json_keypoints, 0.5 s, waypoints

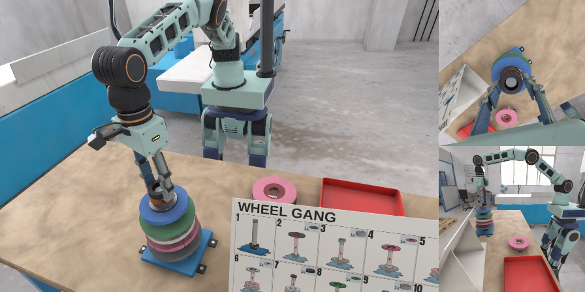R 679 60 246, 0 0 -100, -33 -95 0, 57. Base. Camera 1015 385 662, -73 -34 -59, -36 93 -9
{"arm": {"points": [678.9, 59.8, 365.6, 692.0, 96.2, 245.6, 666.8, 23.0, 245.6]}, "base": [0.0, 0.0, 0.000]}

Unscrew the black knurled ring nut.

{"arm": {"points": [679.6, 61.1, 364.3, 702.2, 94.0, 244.1, 657.3, 26.8, 244.4]}, "base": [0.0, -0.1, 0.000]}
